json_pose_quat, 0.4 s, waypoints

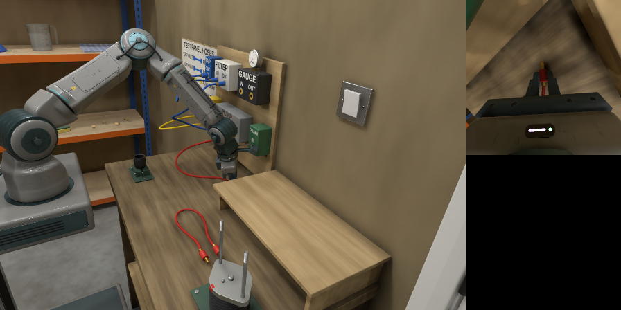R 638 -77 19, 29 11 -95, -50 -83 -25, 15. Camera 127 -888 582, 47 77 -43, 86 -51 5
{"arm": {"position": [0.638, -0.077, 0.019], "rotation": [0.097, -0.947, 0.278, -0.126], "gripper": 0.015}}

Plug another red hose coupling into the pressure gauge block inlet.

{"arm": {"position": [0.635, -0.076, 0.047], "gripper": 0.000}}
